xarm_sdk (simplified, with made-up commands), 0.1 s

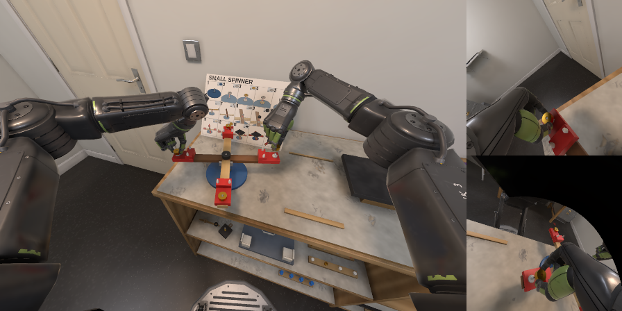R 524 -123 168, -1 1 -100, -78 63 1, 10, tips 16 29 124, 15 63 125, 6 45 63, -10 42 56, -22 42 51. L 512 229 139, -1 2 -100, -22 -98 -2, 7, tips 15 -33 124, 15 -65 126, 7 -45 63, -10 -43 56, -22 -42 51. Base. Head 3 44. Camera 107 5 511, 72 4 -69, 5 -100 0
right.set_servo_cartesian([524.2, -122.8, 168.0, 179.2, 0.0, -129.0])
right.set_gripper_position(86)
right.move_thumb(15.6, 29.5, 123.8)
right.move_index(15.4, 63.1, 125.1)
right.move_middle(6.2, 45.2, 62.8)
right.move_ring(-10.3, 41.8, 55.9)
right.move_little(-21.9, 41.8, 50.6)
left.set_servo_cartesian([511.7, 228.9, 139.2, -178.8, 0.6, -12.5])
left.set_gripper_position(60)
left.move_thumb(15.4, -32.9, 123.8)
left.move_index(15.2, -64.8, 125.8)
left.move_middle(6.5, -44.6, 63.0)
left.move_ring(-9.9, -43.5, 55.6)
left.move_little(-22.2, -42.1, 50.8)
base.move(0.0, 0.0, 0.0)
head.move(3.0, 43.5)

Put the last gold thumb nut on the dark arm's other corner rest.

right.set_servo_cartesian([523.8, -123.0, 166.5, 179.2, 0.0, -129.0])
right.set_gripper_position(0)
right.move_thumb(16.1, 42.3, 120.3)
right.move_index(17.4, 50.2, 121.1)
right.move_middle(6.2, 45.3, 62.8)
right.move_ring(-10.5, 42.0, 55.8)
right.move_little(-21.5, 41.8, 50.4)
left.set_servo_cartesian([511.7, 228.8, 139.4, -178.8, 0.6, -12.5])
left.set_gripper_position(0)
left.move_thumb(16.6, -56.4, 114.9)
left.move_index(19.2, -40.4, 116.8)
left.move_middle(6.5, -44.7, 63.0)
left.move_ring(-10.0, -43.7, 55.5)
left.move_little(-21.9, -42.1, 50.9)
base.move(0.0, 0.1, 0.0)
